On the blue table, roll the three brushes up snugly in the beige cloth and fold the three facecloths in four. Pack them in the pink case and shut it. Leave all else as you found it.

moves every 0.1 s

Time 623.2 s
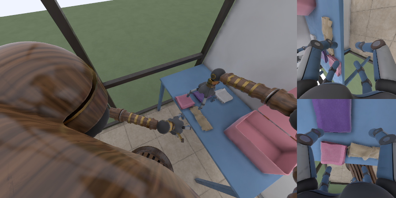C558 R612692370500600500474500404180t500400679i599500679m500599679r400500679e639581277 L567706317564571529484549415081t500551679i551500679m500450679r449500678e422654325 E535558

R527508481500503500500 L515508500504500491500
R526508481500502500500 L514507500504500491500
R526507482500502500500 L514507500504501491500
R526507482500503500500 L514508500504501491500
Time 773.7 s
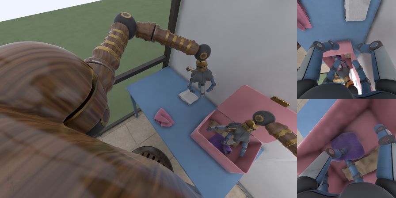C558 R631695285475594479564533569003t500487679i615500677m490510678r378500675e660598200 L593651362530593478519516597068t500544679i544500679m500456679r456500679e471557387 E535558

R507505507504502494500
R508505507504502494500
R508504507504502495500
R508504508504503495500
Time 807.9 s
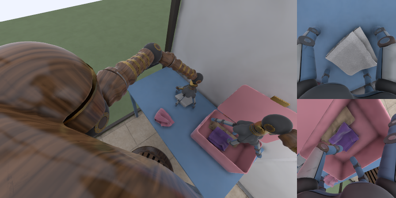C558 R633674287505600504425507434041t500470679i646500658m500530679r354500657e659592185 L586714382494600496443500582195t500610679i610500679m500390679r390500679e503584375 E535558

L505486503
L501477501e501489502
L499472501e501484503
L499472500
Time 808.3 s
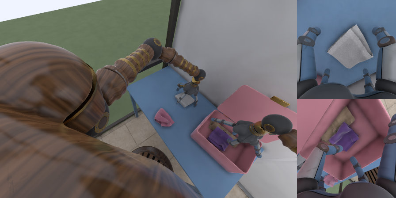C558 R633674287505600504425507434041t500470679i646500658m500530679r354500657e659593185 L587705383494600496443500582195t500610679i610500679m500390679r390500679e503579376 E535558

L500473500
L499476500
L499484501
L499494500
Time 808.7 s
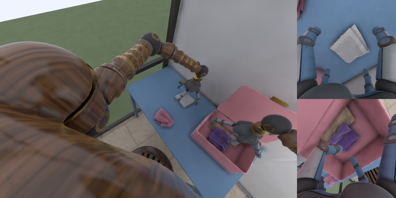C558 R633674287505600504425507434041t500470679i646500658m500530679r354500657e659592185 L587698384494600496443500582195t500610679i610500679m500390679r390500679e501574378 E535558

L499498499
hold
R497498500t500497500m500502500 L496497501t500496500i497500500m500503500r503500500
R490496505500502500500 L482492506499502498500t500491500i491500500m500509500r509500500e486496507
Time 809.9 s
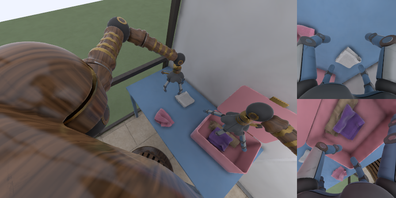C558 R617669299503600502415503447046t500467679i646500658m500532679r354500657e660597202 L553684398505600492458510590142t500586679i576500679m500424679r424500679e462561388 E535558

R479497527499511501500 L458491510498508496500t500491500i488500500m500512500r512500500
R478497532500513501500 L457491509499509496500t500491500i488500500m500512500r512500500
R477499533500514501500 L456493507499509496500t500490500i488500500m500512500r512500500e458500497
R478498533500513501500 L457492506498509496500t500490500i488500500m500512500r512500500e459499495
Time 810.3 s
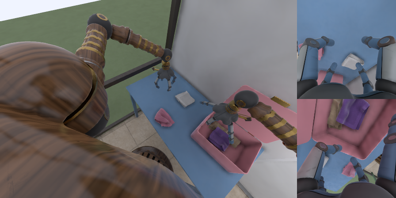C558 R608668314501600501406501465046t500467679i646500658m500532679r354500657e658602219 L535681401511599489472513595115t500573679i562500679m500439679r438500679e442558387 E535558

R479498532500513501500 L458492506498508496500t500489500i488500500m500512500r512500500e460503493
R480499531500514501500 L460493506499508496500t500488500i488500500m500512500r512500500e463505492
R482501530500514501500 L464494505499507497500t500488500i489500500m500511500r511500500e469505492
R488503527501515501500 L479495503499504499500t500487500i495500500m500505500r505500500
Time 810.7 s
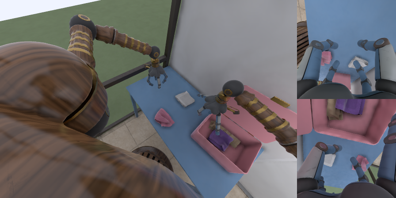C558 R600669326500600500401500483046t500467679i646500658m500532679r354500657e653606236 L520679404514598486483516597089t500560679i549500679m500451679r451500679e424558383 E535558

R495506522502516502500 Lt500487500i496500500m500504500r504500500
R499508520502516502500 Lt500499499
R500508520502516502500 L502498498t500495498i489500497m500511497r511500497
R498507521503515502500 L500498498500500500500t500496500i499500500m500501500r501500500
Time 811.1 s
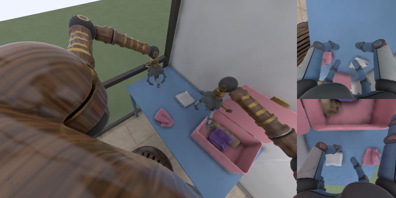C558 R598673338497600502401496511046t500467679i646500658m500532679r354500657e648610243 L518679404514598486484517597070t500549678i541500678m500459678r459500678e422558382 E535558

R497507520503515502500 Lt500496501
R497507520502516502500 Lt500497501
R498506520502516502500
R498507520502516502500
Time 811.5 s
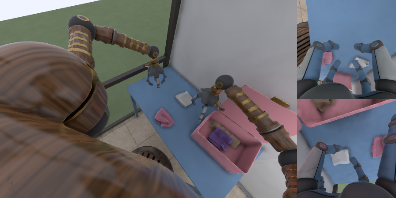C558 R597677347494600505407493535046t500467679i646500658m500532679r354500657e643614247 L518679404514598485484517597070t500545679i544500679m500456679r456500679e422558382 E535558

R498507521503516502500
R498507520503516502500
R498509520502516502500
R500513521502515502500
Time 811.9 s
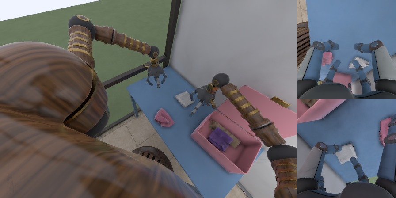C558 R596682358493599509418489557046t500467679i646500658m500532679r354500657e638618252 L518679404514598485484517597070t500545679i544500679m500456679r456500679e422558382 E535558

R502519521502515503500
R503523522502516504500
R504524522503516504500
R503524522503515504500
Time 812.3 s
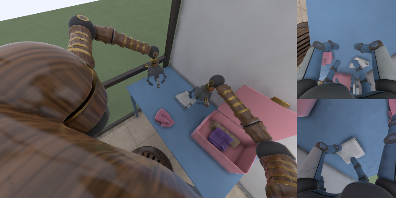C558 R598693368489599513435483574046t500467679i646500658m500532679r354500657e632623256 L519679404514598485484517597070t500545679i544500679m500456679r456500679e422558382 E535558

R504522521502514503500
R502514512502509502500
hold
hold
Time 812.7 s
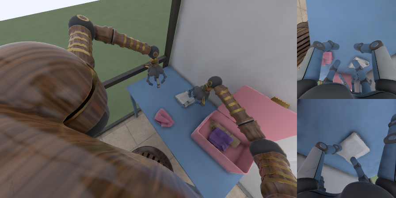C559 R598698373488598516444480581046t500467679i646500658m500532679r354500657e628625259 L519679404514598485484517597070t500545679i544500679m500456679r456500679e422558382 E535558

hold
hold
hold
R501498499 L501498499
hold
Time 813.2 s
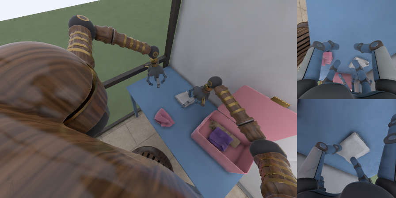C558 R598698373488598516444480580046t500467679i646500658m500532679r354500657e628625259 L519679404514598485484517597070t500545679i544500679m500456679r456500679e422558382 E535558

R501498498 L501498498
hold
hold
hold
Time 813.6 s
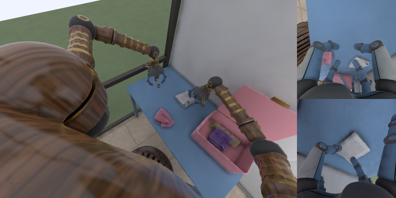C558 R599698373488598516444480580046t500467679i646500658m500532679r354500657e628626259 L519679404514598485484517597070t500545679i544500679m500456679r456500679e423558382 E535558

R500507499501502500500t500505500m500495500
R500516499501503501500
R500519498501503501500t500503500m500498500
R500518499502503501500t500504498i499500501m500493497r501500502
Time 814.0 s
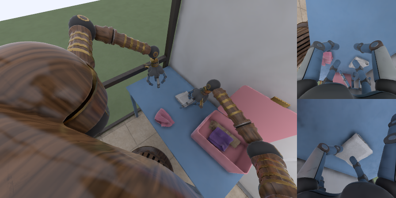C558 R599705373488598518448479582037t500472679i646500658m500528679r354500657e626628257 L519679404514598485484517597070t500545679i544500679m500456679r456500679e423558382 E535558

R500518499502503501500t500502500i500500499m500498500r499500500
R500517498502503501500t500503499i499500500m500496498r501500501
R500511498t500505498i497500503m500493497r505500504
R500506499t500499501i505500496m500501501r499500499
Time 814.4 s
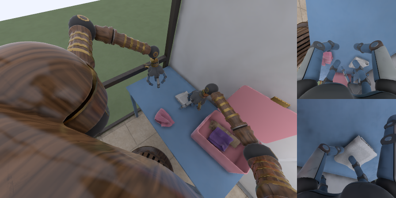C558 R599712373488597520451476584026t500477677i641500662m500522676r360500663e624632256 L519679404514598485484517597070t500545679i544500679m500456679r456500679e423558382 E535558

R500505499i505500496m500504502
R500505499r495500496
R500505498t500499500r496500496
R500504498i501500499r498500498
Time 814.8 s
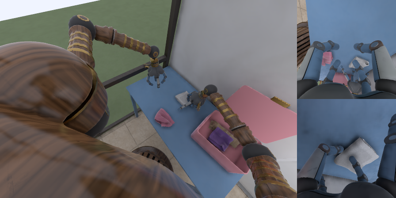C558 R599715373488597520451476584034t500473679i645500658m500526678r355500658e623633256 L519679404514598485484517597070t500545679i544500679m500456679r456500679e423558382 E535558

R500502499
hold
Rm500501501
hold
R500499499501500500500t500502501m500499501
R500499500503500501500t500504500m500496500
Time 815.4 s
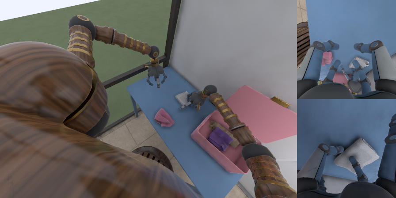C558 R599715373488597521451476583032t500474679i646500658m500526679r354500658e623633256 L519679404514598485484517597070t500545679i544500679m500456679r456500679e423558382 E535558

R499500501505500503500t500504500m500495500
R498500501507500504500t500505500m500495500
R499500500508500505500m500496501
R499500501507500505500t500504501m500496501
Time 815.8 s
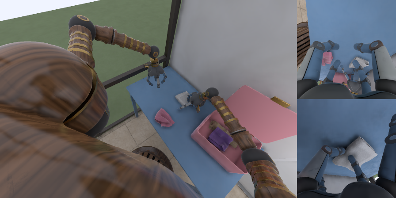C558 R598715375482594529452466581019t500481678i646500658m500519679r354500658e623637250 L519679404514598485484517597070t500545679i544500679m500456679r456500679e423558382 E535558

R499499501506500504500t500504500m500495500
R498499501505500502500t500504500m499494499
R499499500503500501500t500505500m500493499
R500498499501500501500t500505500m500493499
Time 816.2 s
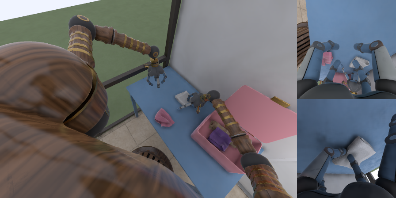C558 R597715376479591535453459578013t500485679i646500658m500517680r354500658e622639247 L519679404514598485484517597070t500545679i544500679m500456679r456500679e423558382 E535558

Rt500505500m500492499
Rt500506499m500496498
Rt500505498i499500501m499490495r501500501
Rt500509495i495500504m499483491r506500505
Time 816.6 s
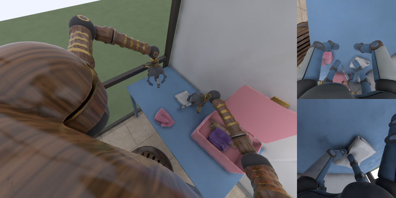C558 R598715376479591536454458578008t500489680i645500658m500516682r355500658e622639246 L519679404514598485484517597070t500545679i544500679m500456679r456500679e423558382 E535558

Rt500511493i493500506m499478488r507500506
Ri492500506m500480489r508500506
Rt500509495i492500506r508500506
Ri492500506r508500506
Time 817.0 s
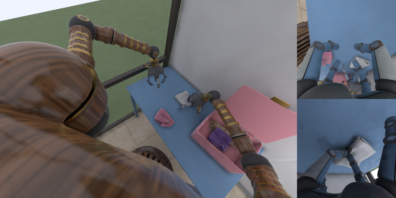C558 R597715376479591536454458578004t500491678i636500666m500514681r365500666e622639246 L519679404514598485484517597070t500545679i544500679m500456679r456500679e423558382 E535558

Ri492500505r508500505
Rt500508495i493500504r507500504
R499500499499500499500t500501498i501500500m500490493r499500500
R499500499497500498500t500485501i511500492m500507497r489500492
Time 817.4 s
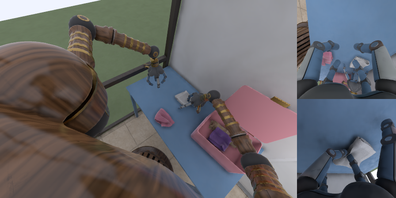C558 R597715376479591535453459578006t500489678i632500669m500514680r368500669e622639247 L519679404514598485484517597070t500545679i544500679m500456679r456500679e423558382 E535558

R499500499496500498500t500480501i515500489m500521500r485500489
R500500499496500498500t500482500i507500494m500521499r493500494
R500499499497500498500t500481501i506500495m500520500r494500495
R500499498497500498500t500482502i505500496m500513499r495500495
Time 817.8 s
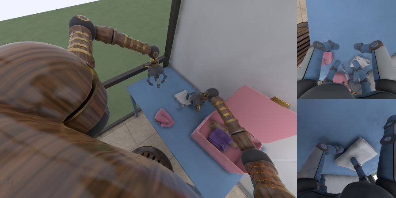C558 R597715376482594530452465580045t500471676i640500663m500536678r358500661e622637250 L519679404514598485484517597070t500545679i544500679m500456679r456500679e423558382 E535558

R501500497496500498500t500484503m500503501
R501501498496500498500t500486504i504500496m500497501
R500501498497500498500
R501501498497500498500t500488505
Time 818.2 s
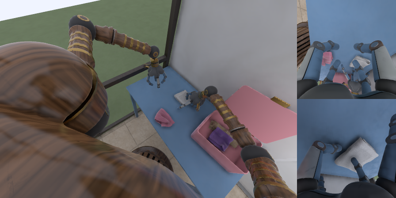C558 R597715376485595526451470582051t500466676i645500658m500536679r354500658e623635254 L519679404514598485484517597070t500545679i544500679m500456679r456500679e423558382 E535558

R501501498496500498500
R501501497496500498500t500489505
R501501497497500498500t500490505m500499500
R501501497497500498500
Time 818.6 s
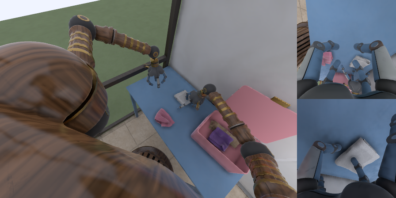C558 R598715375488597520450477583052t500464678i646500658m500535679r354500657e622632258 L519679404514598485484517597070t500545679i544500679m500456679r456500679e423558382 E535558

R501501497496500498500t500491505
R501501498497500498500
Rt500493504m500498500
R501501497
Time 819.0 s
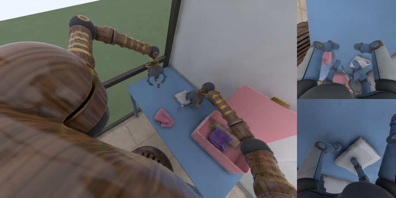C558 R598715375490598517450481584052t500464680i646500658m500535679r354500657e622631261 L519679404514598485484517597070t500545679i544500679m500456679r456500679e423558382 E535558

R501501497500500500500t500494503
Rt500494502m500498499
Rt500494502
hold
Rt500495501
R501498498
R501495498t500496501
R500493498m499500500
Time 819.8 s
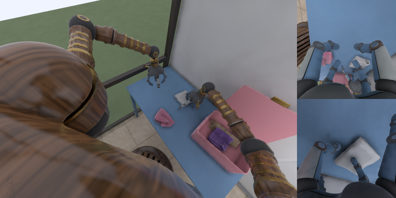C558 R598714375490598516450481584054t500460681i646500658m500533679r354500657e622630261 L519679404514598485484517597070t500545679i544500679m500456679r456500679e423558382 E535558

R500492499t500503499
R498494501t500505498m500501500
R497497503
R496498504
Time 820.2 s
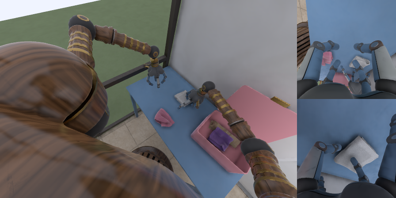C558 R597713376490598516450481584050t500464679i646500658m500534679r354500657e622630262 L519679404514598485484517597070t500545679i544500679m500456679r456500679e422558382 E535558

R497499504t500501500
R499502502
R500504499
R499504498
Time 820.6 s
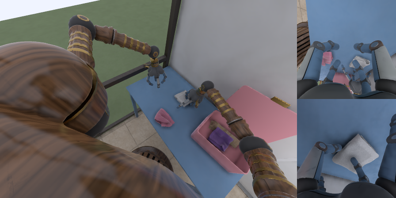C558 R596714377490598516450481584049t500465679i646500658m500534679r354500657e621629263 L519679404514598485484517597070t500545679i544500679m500456679r456500679e423558382 E535558

R499504498
R500502498
hold
hold
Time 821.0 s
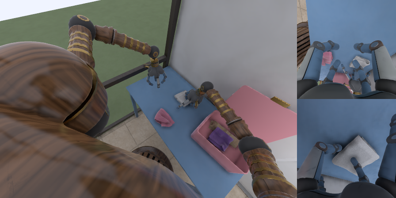C558 R596715377490598516450481584049t500466679i646500658m500534679r354500657e620630263 L519679404514598485484517597070t500545679i544500679m500456679r456500679e423558382 E535558

R499500500501500501500t500505500m500496500
R498500502503500502500
R498500503504500502500t500505500m500496500
R498500503505500503500t500504500m500496500
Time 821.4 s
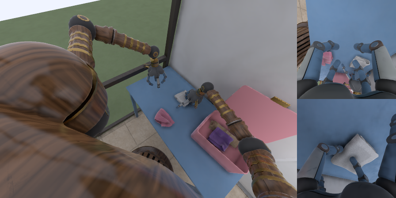C558 R595715379488597519450477584039t500472678i646500658m500530678r354500657e620631262 L519679404514598485484517597070t500545679i544500679m500456679r456500679e423558382 E535558

R498500502506500503500t500504501m500496501
R498500501506500503500t500503501
R498500501506500504500t500504501m500496501
R498500502506500504500t500504501m500495500
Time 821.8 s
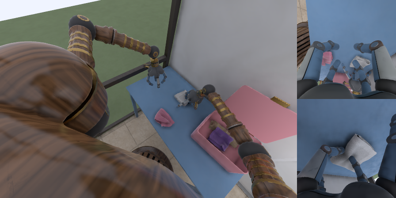C558 R594715380483594528452467581026t500479678i646500658m500525679r354500657e620634258 L519679404514598485484517597070t500545679i544500679m500456679r456500679e423558382 E535558

R499499501506500503500t500504501m500494500
R499499500505500503500t500504500m500494499
Rt500505500m500494500
Rt500505500m501494500
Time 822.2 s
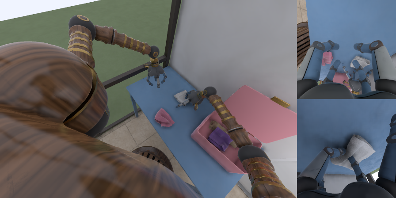C558 R594715381480592533453462579016t500484679i646500658m500520680r354500657e620636254 L519679404514598485484517597070t500545679i544500679m500456679r456500679e423558382 E535558

Rt500506500m501493499
Rt500507499m500492498
Rt500503498m500494497
Rt500509495i498500502m500486493r503500503
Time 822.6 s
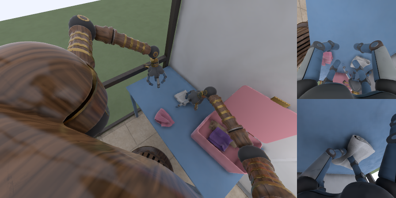C558 R594715381480592533453461579012t500487680i645500658m499518680r354500657e620637254 L519679404514598485484517597070t500545679i544500679m500456679r456500679e423558382 E535558

Rt500513492i493500506m501479488r506500505
Rt500516491i492500506m501476486r508500506
Ri492500506r508500506
Ri492500506r508500506
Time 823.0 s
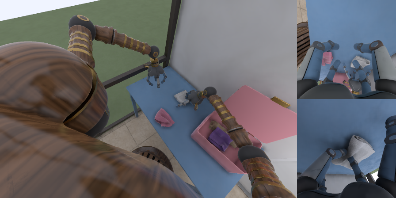C558 R594715381480592533453461579008t500489679i637500665m499516680r363500664e620637254 L519679404514598485484517597070t500545679i544500679m500456679r456500679e423558382 E535558

Ri492500505r508500505
R500498498i492500505r508500505
R500495498i492500505r508500505
R500492499i492500505r507500504
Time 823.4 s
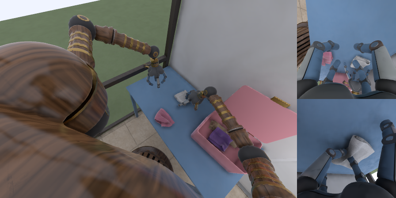C558 R594714381480592533453461579008t500489679i627500671m499516680r373500671e620637254 L519679404514598485484517597070t500545679i544500679m500456679r456500679e423558382 E535558

R500491499i491500505r508500504
R499490499i491500504r507500504
R499489500i493500503r505500503
R499488500r505500503
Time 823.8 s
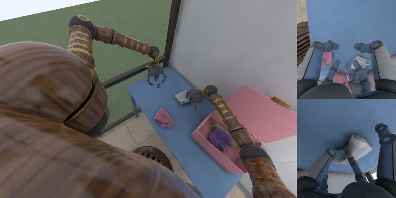C558 R594711381480592533453461579008t500489679i617500676m499516679r381500675e621636254 L519679404514598485484517597070t500545679i544500679m500456679r456500679e423558382 E535558

R498486501r504500502
R498485503499500500500
R497484503499500499500
R497485503499500499500
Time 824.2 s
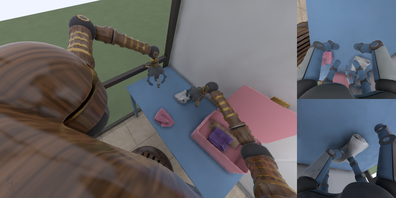C558 R592705383481593532452463580008t500489679i616500677m499516679r384500677e622633256 L519679404514598485484517597070t500545679i544500679m500456679r456500679e423558382 E535558

R497485503
R497484503499500500500
R497484503
R496484503499500499500m501478487
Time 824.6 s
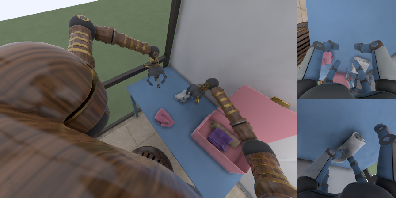C558 R591699385482593531452464580008t500488679i616500677m499515679r384500677e623630259 L519679404514598485484517597070t500545679i544500679m500456679r456500679e423558382 E535558

R495483503499500499500
R495483503499500499500
R495483503499500499500
R495483502498500499500
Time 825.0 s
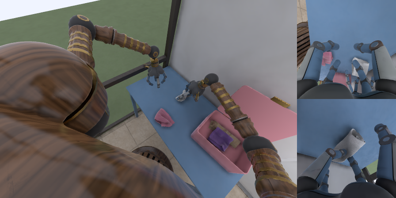C558 R589692387483594529452467581008t500488679i616500677m499515679r384500677e623627263 L519679404514598485484517597070t500545679i544500679m500456679r456500679e423558382 E535558

R495483500498499500500
R495483498499497500500
R495483494499496499500
R496483492499495499500
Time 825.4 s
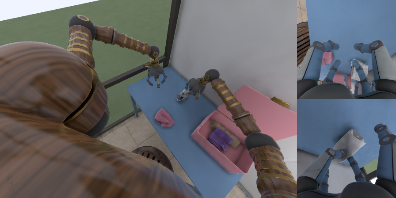C558 R587686386483595526449469580008t500488679i616500677m499515679r384500677e624624265 L519679404514598485484517597070t500545679i544500679m500456679r456500679e423558382 E535558

R496484492499495500500
R495484492499495500500
R495484492499495500500
R496485492499495500500
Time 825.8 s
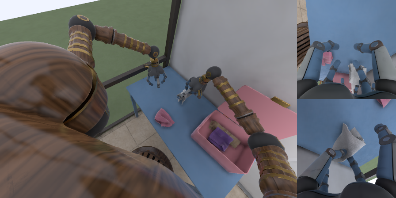C558 R585679383482595523442470576008t500488679i616500677m498515679r384500677e626621266 L519679404514598485484517597070t500545679i544500679m500456679r456500679e423558382 E535558

R498490494499496500500
hold
hold
R500498499
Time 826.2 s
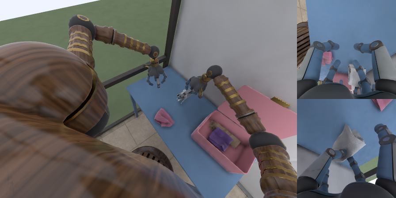C558 R584678382481596522440471574008t500488679i616500677m498515679r384500677e627620266 L519679404514598485484517597070t500545679i544500679m500456679r456500679e423558382 E535558

hold
hold
hold
hold
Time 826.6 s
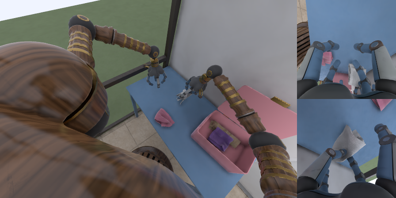C558 R584678382481596522440471575008t500488679i616500677m498515679r384500677e627620266 L519679404514598485484517597070t500545679i544500679m500456679r456500679e423558382 E535558

hold
hold
hold
hold
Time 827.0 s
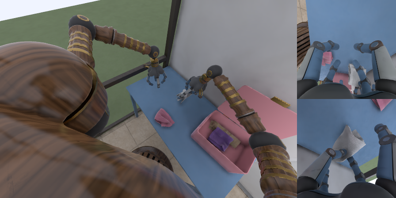C558 R584678382481596522440471575008t500488679i616500677m498515679r384500677e627620266 L519679404514598485484517597070t500545679i544500679m500456679r456500679e423558382 E535558

hold
hold
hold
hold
